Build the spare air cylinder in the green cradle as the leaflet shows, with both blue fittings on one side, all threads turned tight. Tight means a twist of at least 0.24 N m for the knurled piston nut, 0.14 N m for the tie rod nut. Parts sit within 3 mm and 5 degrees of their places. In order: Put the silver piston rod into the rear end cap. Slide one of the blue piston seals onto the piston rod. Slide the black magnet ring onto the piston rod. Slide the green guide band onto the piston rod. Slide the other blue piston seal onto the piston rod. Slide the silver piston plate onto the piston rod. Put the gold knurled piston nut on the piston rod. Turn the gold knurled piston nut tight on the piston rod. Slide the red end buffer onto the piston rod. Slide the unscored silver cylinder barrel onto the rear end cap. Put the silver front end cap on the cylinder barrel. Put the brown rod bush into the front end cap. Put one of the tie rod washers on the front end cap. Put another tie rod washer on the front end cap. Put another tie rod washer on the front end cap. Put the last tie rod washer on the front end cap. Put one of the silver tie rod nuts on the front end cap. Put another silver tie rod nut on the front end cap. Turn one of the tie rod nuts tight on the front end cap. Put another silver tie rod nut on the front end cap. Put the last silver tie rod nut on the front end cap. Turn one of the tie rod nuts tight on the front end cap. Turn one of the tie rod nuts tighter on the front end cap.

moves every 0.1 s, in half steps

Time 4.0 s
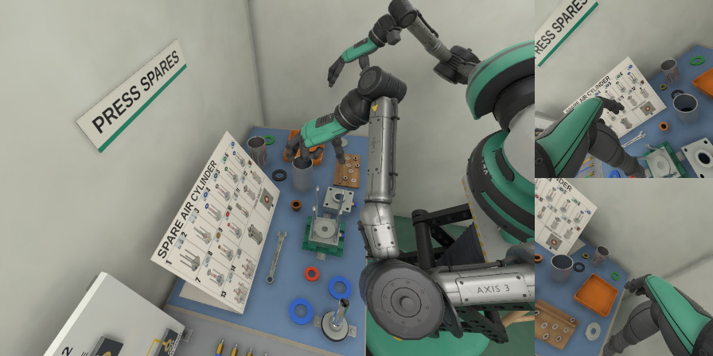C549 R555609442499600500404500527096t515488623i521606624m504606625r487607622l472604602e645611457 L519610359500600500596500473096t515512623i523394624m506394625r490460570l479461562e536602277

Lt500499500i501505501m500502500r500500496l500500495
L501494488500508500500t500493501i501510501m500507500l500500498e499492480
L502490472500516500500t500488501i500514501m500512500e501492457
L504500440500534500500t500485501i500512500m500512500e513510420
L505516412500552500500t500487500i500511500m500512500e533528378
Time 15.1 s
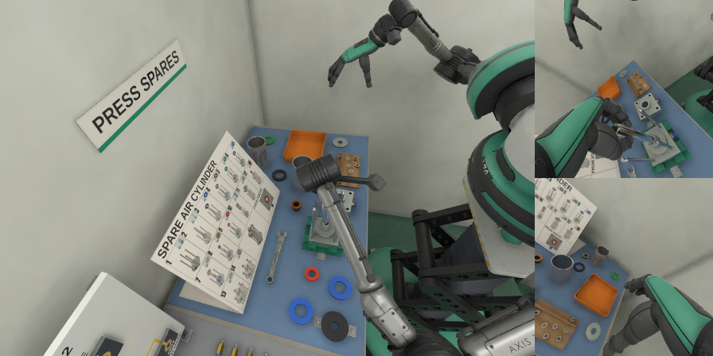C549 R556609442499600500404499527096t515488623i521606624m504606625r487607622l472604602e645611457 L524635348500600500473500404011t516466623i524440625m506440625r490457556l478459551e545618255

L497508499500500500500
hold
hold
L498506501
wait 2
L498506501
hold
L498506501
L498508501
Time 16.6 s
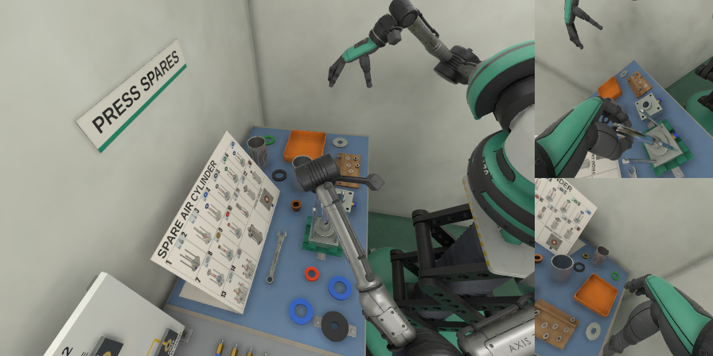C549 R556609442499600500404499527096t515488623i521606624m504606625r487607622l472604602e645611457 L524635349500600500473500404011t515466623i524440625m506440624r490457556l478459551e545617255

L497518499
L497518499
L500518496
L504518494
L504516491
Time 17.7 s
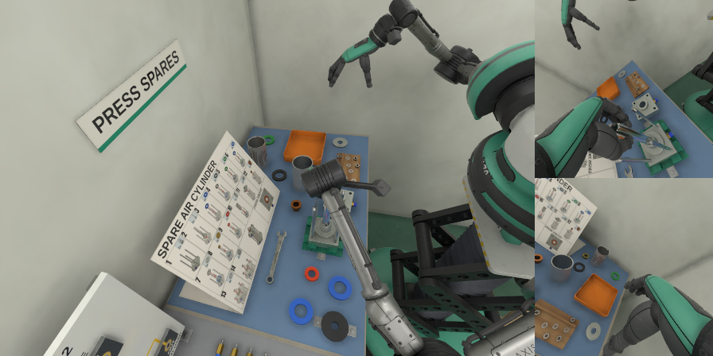C549 R556609442499600500404499527096t515488623i521606624m504606625r487607622l472604602e645611457 L526636347500600501473500404011t515467623i524440625m506441624r490457556l478459551e547618252

hold
L497516499t501487496i498508497m500504499
Lt500496499i499503499m500501500
Lt500501500i500499500m500499500
Lt500501500i500499500m500499500
Lt500502500i500498500m500498500
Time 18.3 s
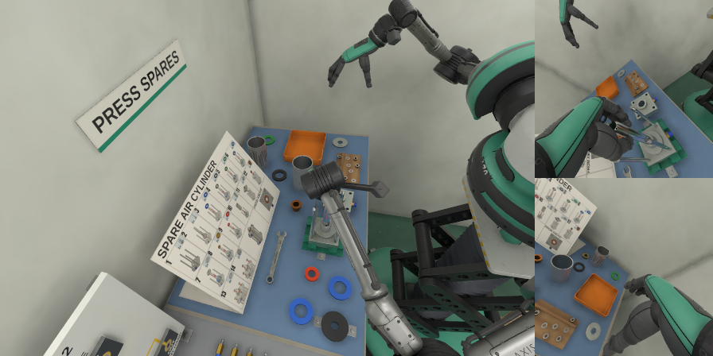C549 R555609442499600500404500527096t515488623i521606624m504606625r487607622l472604602e645611457 L526638347500600500473500404015t515469624i525438625m506439624r490457556l478459551e547618252

Lt500502500i500498500m500497500
Lt500506500i500493500m500494500r500501501l500501501
L502500499t500511501i500487500m500489501r500501504l501502503
Li499490499m500490501l501502505
Li499495500r500501507
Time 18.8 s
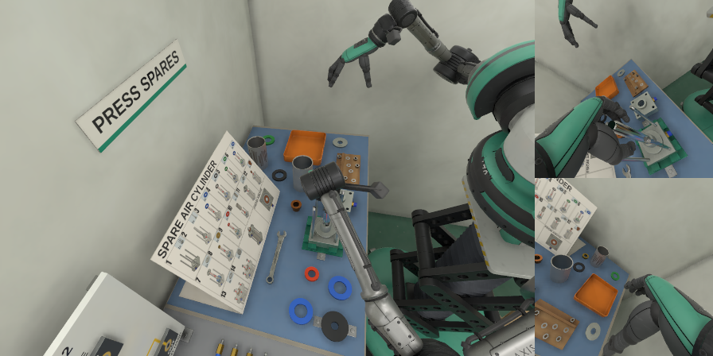C549 R555609442499600500404499527096t515488623i521606624m504606625r487607622l472604602e645611457 L526638346500600500473500404036t515478624i524426625m506429625r490459560l479461554e547618252

hold
Lr500501504l500500502
L500496500r500500502
L500486500l500500502
L500472500r500500501
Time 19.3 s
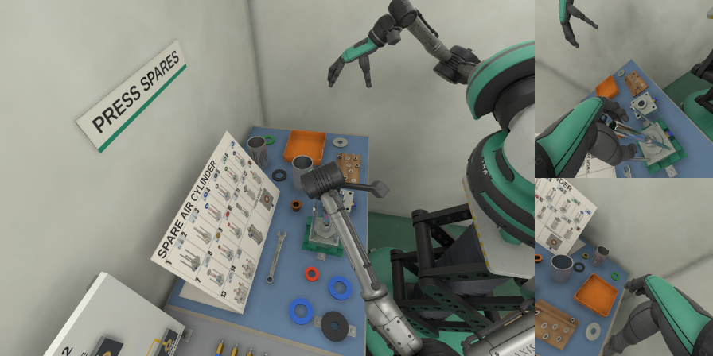C549 R555609442499600500404500527096t515488623i521606624m504606625r487607622l472604602e645611457 L526637346500600500473500404040t515481625i524425626m506426625r490459565l478461558e547618252

L500464500l500500502
L500462500
L500462500l501500501
L500462500
L500464500
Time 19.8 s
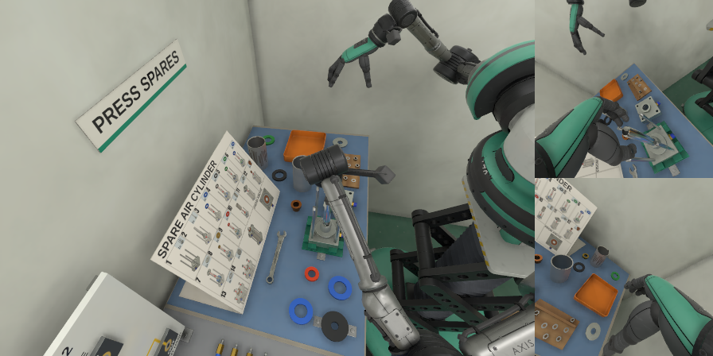C549 R555609442499600500404500527096t515488623i521606624m504606625r487607622l472604602e645611457 L526627346500600500473500404040t515481625i524425626m506426625r490460566l479461560e544614254

L500470500
L500482500
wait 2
L502500499
hold
Lt500503500i499496501m500504498
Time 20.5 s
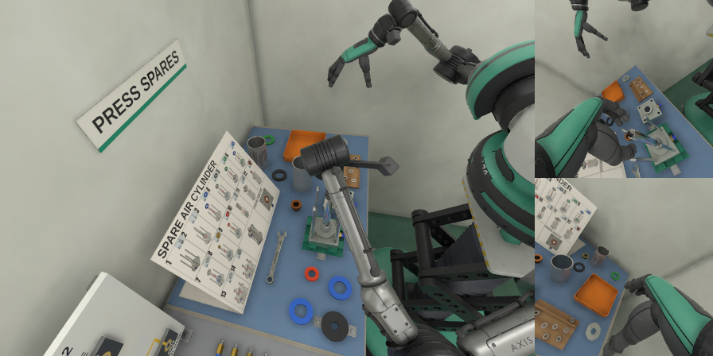C549 R555609442499600500404500527096t515488623i521606624m504606625r487607622l472604602e645611457 L526623346500600500473500404040t515481625i524425626m506426625r490460566l479461560e543613255

L500500500t500513501i497485501m499517488
Lt500524500i495476500m499529468
Lt500526498i494476497m500523459
Lt500519497i494485496m501511466
Lm501503485
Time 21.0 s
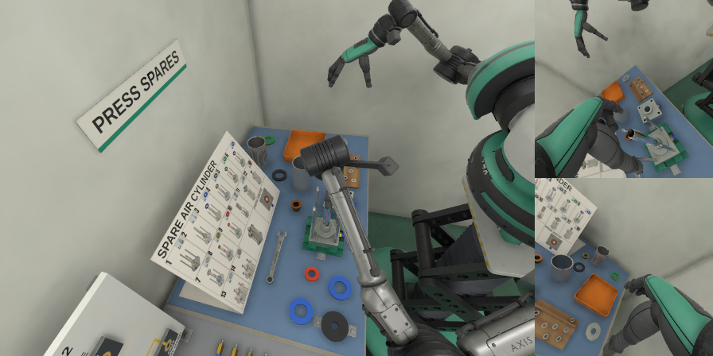C549 R555609442499600500404500527096t515488623i521606624m504606625r487607622l472604602e645611457 L526623346500600500473500404067t515508624i517397624m505456582r490460566l479461560e543613255

Lm501501494
Li500499500m500500497
Lm500499497
hold
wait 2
Ri499500500m500491500r500498500
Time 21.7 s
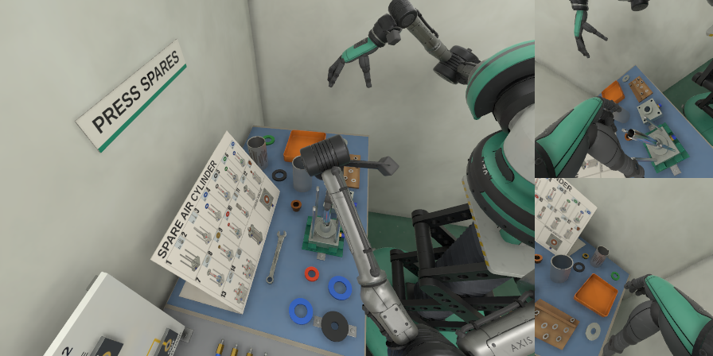C549 R555609442499600500404500527096t515488623i521606624m504606625r487607622l472604602e645611457 L526623346500600500473500404072t515512623i515394623m506456574r490460566l479461560e543613255

Ri497500500m500470494r500475500l501490505
Ri495500500m501448474r501445484l504460505
Ri495500500m502450454r502442458l507438483
Rm502471458r502464447l506449456
Rr501489463l503477457
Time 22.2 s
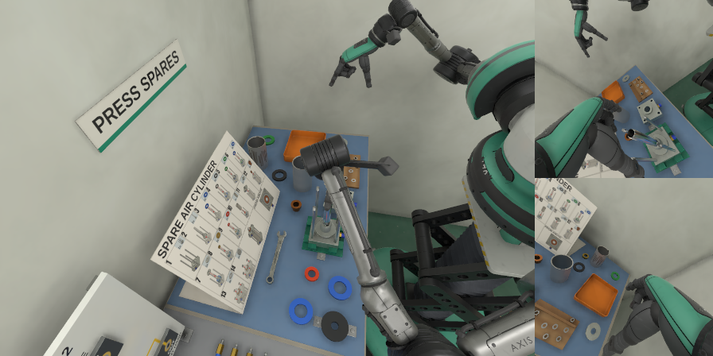C549 R555609442499600500404500527072t515488623i515605624m506544579r489541574l479538575e645611457 L526623346500600500473500404072t515512623i515394623m506456574r490460566l479461560e543613255

Rl500498477
Rm500500498l500501494
Rl501500498
Rl501500498
hold
Rl500500498
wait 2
Rl500501499
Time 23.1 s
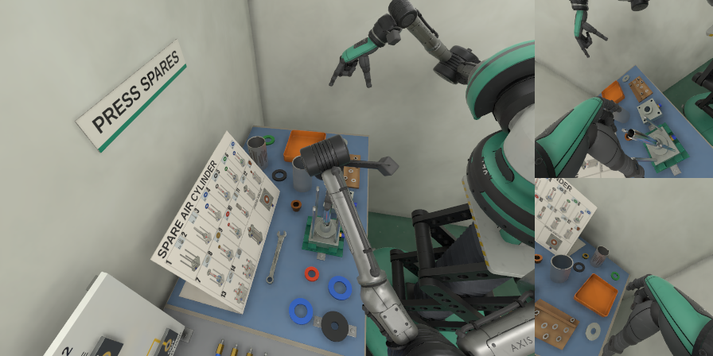C549 R555609442499600500404500527072t515488623i515605624m506544575r490540567l479538560e645611457 L526623346500600500473500404072t515512623i515394623m506456574r490460566l479461560e543613255

R497500495497502499500t500504501i500491502 L498496496t500491502i500511502
R491502478489508492500t500509502i500485502 L497488486500498500500t500485502i500516501
R484506463482514487500t500511501i500484501e485444514 L493482472500494500500t500485499i500516495
R482508460479518484500t500513500i500489500e464472509 L490488458500492500500t500489494i500513488
R480508456476520483500t500510500i500489500e437512500 L488498450499490498500t501490487i501512484
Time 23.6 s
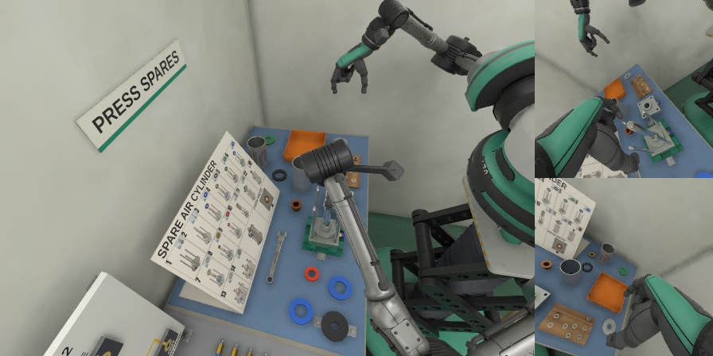C549 R552611434509599485408514537048t515502625i515586625m506544575r490540567l478539560e641603459 L524620339500600500478500402042t515493621i515417616m506456574r490460566l479461560e545611251

R479508453476520483500t500511500i500488500e430522495 L487502446499490498500t501489485i501511489
R475510441470524479500t500512500i500489500e426514490 L489510434500488500500t501490488i501510494
R470514426462530472500t500510500i500488500e426502490 L494522416500484500500t501488494i501509499
R467518416457534468500t500510500i500492500e429492488 L503542411500482500500t501490498i501505500
R466518414457536468500t500509500i500494500e443490488 L511558419500480500500t500496499i500505500
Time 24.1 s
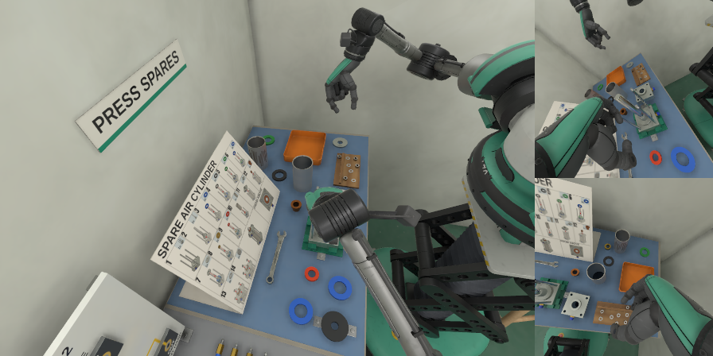C549 R545614414523583449428549549024t515518625i515570626m506544575r490540567l478539560e621606457 L523627319500600500492500400018t517476607i517431608m506456574r490460566l479461560e557610232

R467518416457536468500t500510500i500496500e452492488 L515572437500480500500i500503500
R470520417455538469500t500505499i500492498m500500499r501500499 L516586456500482500500t500501500
R470522417455538469500t500500499i500498500m500500499 L516594470500482500500t500497500
R470522417454536467500t500503500m500500501 L516596474500482500500t501496500
R469520415455536469500t501514497i502489497m500500499r500500499l501500499 L516596474500482500500t500499499i500502499
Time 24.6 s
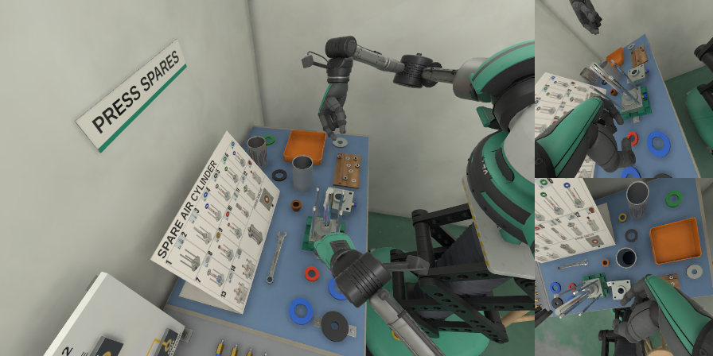C549 R536618389519547414465585538014t515526624i515565626m506543574r490540566l478539560e609610451 L527652308500600500510500401014t517474606i517434608m506456574r490460566l479461560e575603217

R470520412455538469500t500499500i500501500l501500500 L515596472500482500500t501497499i501505498m500500499r500500499l500500499
R472520413457536468500t499499501m500500501r500500501 L516594474500482500500t500498500i500501500m500500501r500501500l499500500
R474520417458534470500m500500501r500500501 L517590476498482501500t500498500i500502500m500500499r500500499l500500499
R478516433465530475500 L513574480498486501500t500500501i499498501m500500501r500500501l500500501
R485510452475522481500e500536478 L508554489500492500500i500498500
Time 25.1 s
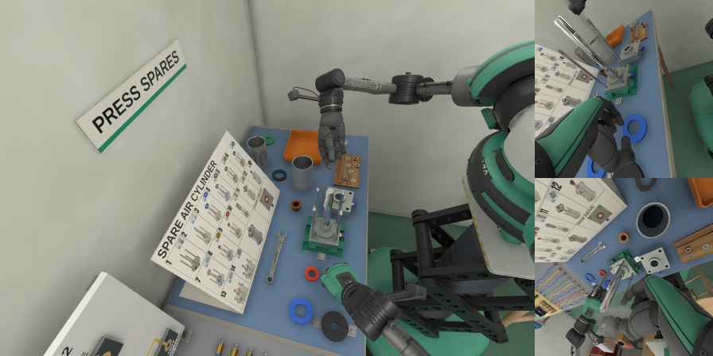C549 R528622367498510401498599510013t515527625i516566625m506544574r490540566l479539560e604622444 L531675302501600499525499403011t517472606i518435608m506457574r490460566l478461559e580600213

R494506474487512491500 L503530496
R497502490495504498500 L502512499i500499500
R500500500
L500498500
hold
hold
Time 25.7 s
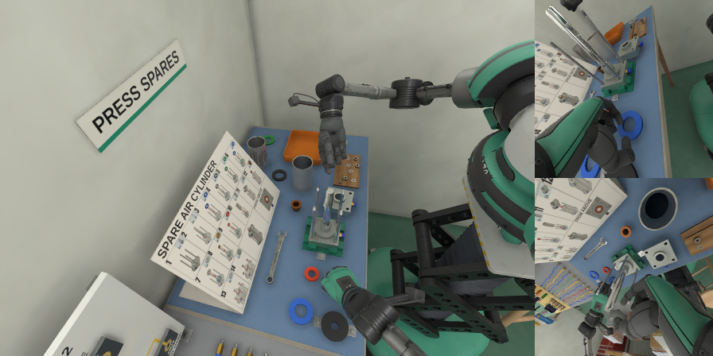C549 R527623365494505400500600505013t515527625i516566625m506544574r490540566l479539560e604625442 L531678302501600500526500403012t517472607i518434608m506456575r490460567l478461560e581601214

hold
L498498501
hold
hold
L504510498
L504522496501500502500
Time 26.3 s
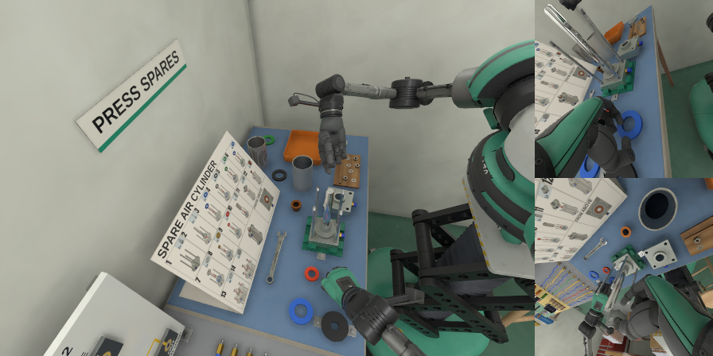C549 R527623365495506400500600506013t515527625i516566625m506544574r490540566l479539560e604625442 L531679301501600500526500403012t517472607i518434608m506456575r490460567l478461560e580601214

L504526496
L503526496
L502522499
L500518500
L500510500
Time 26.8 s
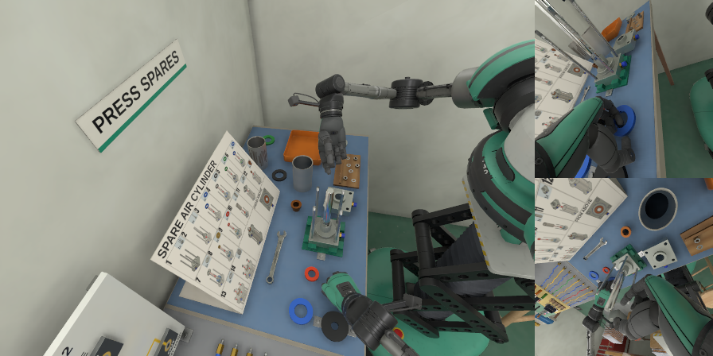C549 R527623365495506400500600506013t515527625i516566625m506544574r490540566l479539560e604625442 L532685301500600500526500403012t517472607i518434608m506456575r490460567l478461560e581604214

hold
hold
L500502500
L500504500
hold
L500504500
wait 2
Lt500495500i500504501
hold
